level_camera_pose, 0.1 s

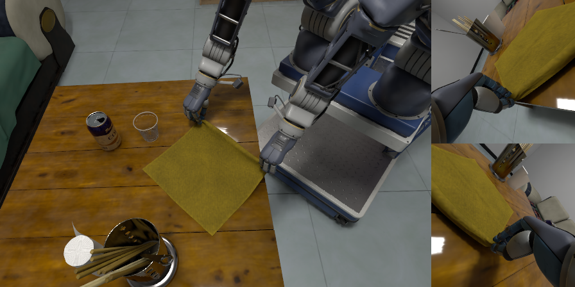R -66 609 516, -3 100 -4, -66 -5 -75, 0, tips 14 27 104, 19 40 105, 3 37 105, -11 39 102. L 124 610 352, -3 100 -4, 65 6 76, 0, tips 13 -31 105, 18 -44 106, 3 -40 106, -11 -39 102. Camera 1217, -2 82 57, 100 2 0
R484652379497600496434495425000t500500500i500500500m500500500r500500500 L531652338497600496565506576000t500500500i500500500m500500500r500500500

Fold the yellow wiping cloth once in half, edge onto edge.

R486652380497600496434495425000t500513496i497491496m500497498 L533652339497600496565505576000t501484494i499509497m501505498
